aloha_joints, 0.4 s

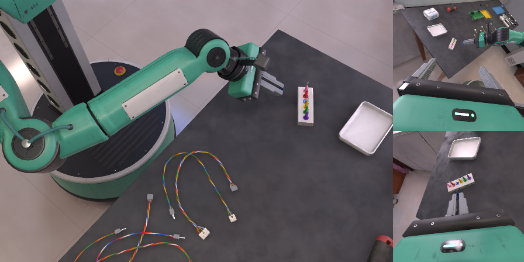R joints 67 12 -76 88 -138 58 56, 683 133 78, 53 48 -69, 44 -86 -26, 5. L joints 32 64 -3 106 -76 80 -14, 569 391 270, 43 -66 -62, -71 -67 23, 110. Torso joints 575. Camera 934 -374 853, -36 35 -87, 77 64 -6
[0.556, 1.125, -0.060, 1.850, -1.330, 1.403, -0.249, 1.00, 1.164, 0.205, -1.322, 1.534, -2.414, 1.013, 0.985, 0.04, 0.575]

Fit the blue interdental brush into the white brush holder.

[0.556, 1.125, -0.061, 1.850, -1.330, 1.403, -0.248, 1.00, 1.154, 0.160, -1.412, 1.513, -2.713, 0.951, 0.965, 0.00, 0.575]
